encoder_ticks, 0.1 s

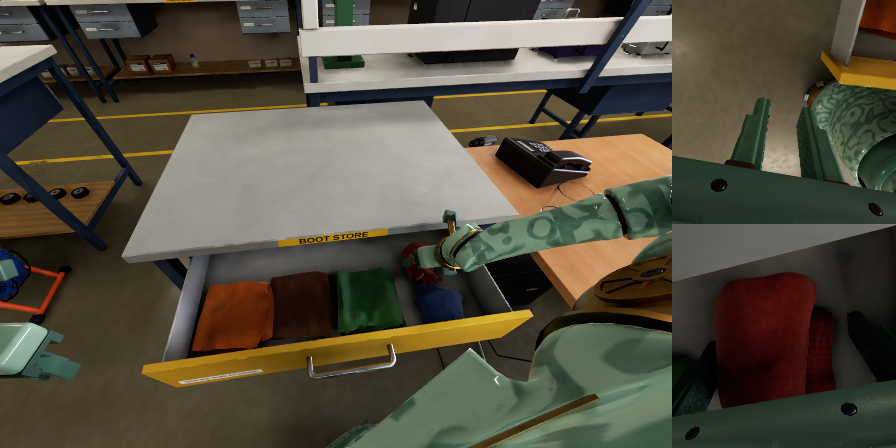R joints 36 85 -73 121 35 -56 109, 379 -442 682, 41 -18 -89, -40 -92 0, 100. L joints 84 57 -75 119 118 -115 68, 457 252 854, 1 0 -100, -50 -86 0, 24. Torso joints 229. Base. Head -31 49. Camera 181 -41 1259, 56 -34 -75, -52 -85 0
2455,3015,1218,3425,2442,1406,3286,100,2998,2692,1196,3396,3387,742,2821,24,229,0,0,2048,1690,2602

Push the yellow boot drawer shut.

2454,3025,1219,3438,2443,1402,3291,106,2998,2693,1196,3397,3387,742,2821,24,229,0,0,2048,1690,2602
